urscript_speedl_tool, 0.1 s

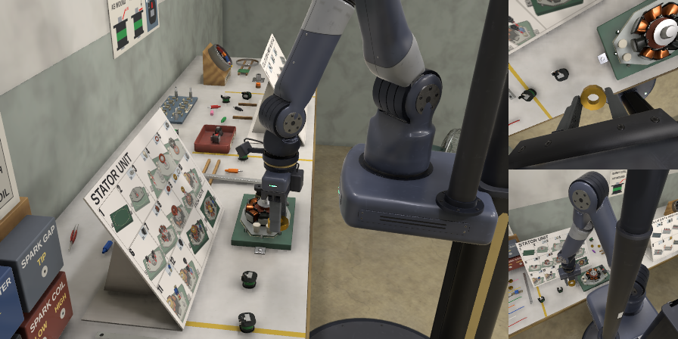R 58 565 879, 0 100 -1, 26 1 97, 43. Base. Camera 1483, 1 46 89, 100 -2 0

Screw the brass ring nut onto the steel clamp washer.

speedl(in_tool([0.103, 0.244, -0.002, 0.00, 0.00, 0.00]), a=5)
rq_move(168)
set_base([0.000, 0.000, 0.00])
